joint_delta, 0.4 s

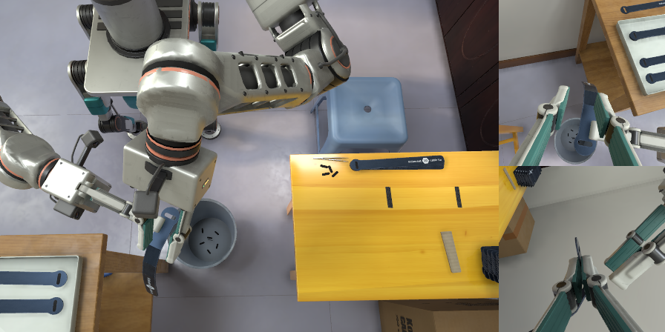R joints 51 4 -43 92 -124 32 -132, 671 173 885, 43 90 0, 0 0 100, 2. L joints 76 31 -34 108 95 -123 -114, 709 197 938, 55 -25 -80, -42 -91 0, 36. Torso joints 160. Camera 756 333 1478, -29 0 -96, 2 100 0

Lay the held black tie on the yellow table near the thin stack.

R501500500501499501501499 L488481474492480507503500
